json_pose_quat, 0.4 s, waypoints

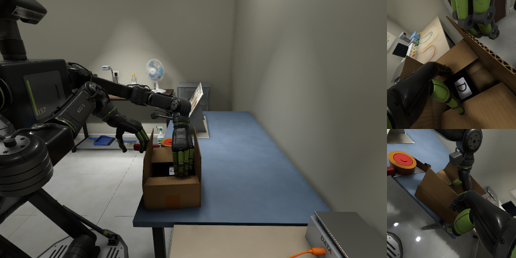R 393 -45 173, 0 -1 -100, 96 28 0, 40, tips 15 19 124, 21 74 125, 4 74 125, -12 75 121, -27 77 109. L 546 -18 92, -1 0 -100, -11 99 0, 96, tips 15 12 122, 21 -106 124, 4 -106 125, -13 -107 122, -28 -104 102. Base. Camera 635 -676 498, -4 93 -37, 100 4 0
{"right": {"position": [0.393, -0.045, 0.173], "rotation": [0.002, 0.599, 0.801, -0.002], "gripper": 0.040, "thumb": [0.015, 0.019, 0.124], "index": [0.021, 0.074, 0.125], "middle": [0.004, 0.074, 0.125], "ring": [-0.012, 0.075, 0.121], "little": [-0.027, 0.077, 0.109]}, "left": {"position": [0.546, -0.018, 0.092], "rotation": [0.005, 0.057, -0.998, 0.000], "gripper": 0.096, "thumb": [0.015, 0.012, 0.122], "index": [0.021, -0.106, 0.124], "middle": [0.004, -0.106, 0.125], "ring": [-0.013, -0.107, 0.122], "little": [-0.028, -0.104, 0.102]}, "base": [0.000, 0.000, 0.000]}

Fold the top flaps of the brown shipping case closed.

{"right": {"position": [0.447, -0.044, 0.163], "rotation": [0.002, 0.599, 0.801, -0.003], "middle": [0.004, 0.076, 0.125]}, "left": {"position": [0.547, -0.016, 0.089], "rotation": [0.007, 0.057, -0.998, 0.000], "gripper": 0.095, "thumb": [0.015, 0.017, 0.121], "middle": [0.004, -0.104, 0.126], "ring": [-0.012, -0.107, 0.122], "little": [-0.028, -0.105, 0.102]}}
